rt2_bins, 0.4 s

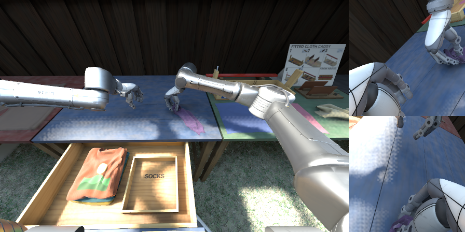R 662 3 833, -13 -20 -97, 35 91 -24, 8, tips 16 37 136, 26 61 136, 7 62 137, -11 58 132. L 622 201 908, 10 -4 -99, -93 36 -10, 35, tips 14 -25 135, 25 -76 136, 6 -76 135, -12 -77 132. Base. Head 0 45. Camera 137 1 1301, 70 0 -71, 0 -100 0

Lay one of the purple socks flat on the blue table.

0 126 122 135 174 110 109 255 128 127 128 128 124 128 128 122 128 128 125 127 128 128 128 128 128 128 168 128 128 128 128 128 128 128 128 128 128 128 128 128 128 128 128 128
